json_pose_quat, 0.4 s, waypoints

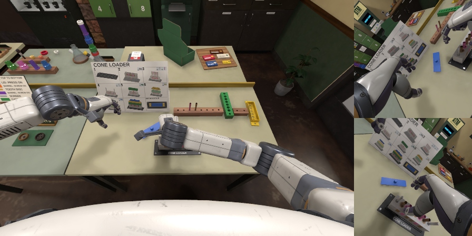R 446 57 140, 7 9 -99, 99 14 8, 65, tips 15 7 125, 24 87 126, 7 87 125, -10 40 65, -22 40 59. L 464 268 216, 0 0 -100, -91 41 0, 59, tips 15 -9 124, 24 -84 126, 6 -84 125, -10 -40 66, -22 -39 60. Base. Head 0 55. Camera 122 1 707, 57 0 -82, 0 -100 0
{"right": {"position": [0.446, 0.057, 0.140], "rotation": [0.001, -0.652, -0.757, -0.055], "gripper": 0.065, "thumb": [0.015, 0.007, 0.125], "index": [0.024, 0.087, 0.126], "middle": [0.007, 0.087, 0.125], "ring": [-0.010, 0.040, 0.065], "little": [-0.022, 0.040, 0.059]}, "left": {"position": [0.464, 0.268, 0.216], "rotation": [0.000, -0.542, 0.840, 0.002], "gripper": 0.059, "thumb": [0.015, -0.009, 0.124], "index": [0.024, -0.084, 0.126], "middle": [0.006, -0.084, 0.125], "ring": [-0.010, -0.040, 0.066], "little": [-0.022, -0.039, 0.060]}, "base": [0.000, 0.000, 0.000], "head": [0.002, 0.961]}

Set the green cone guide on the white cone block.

{"right": {"position": [0.528, -0.061, 0.124], "rotation": [-0.001, -0.820, -0.567, -0.083], "index": [0.023, 0.087, 0.126], "ring": [-0.010, 0.040, 0.066], "little": [-0.021, 0.039, 0.060]}, "left": {"position": [0.464, 0.267, 0.216], "gripper": 0.060, "little": [-0.021, -0.039, 0.060]}, "head": [0.001, 0.960]}
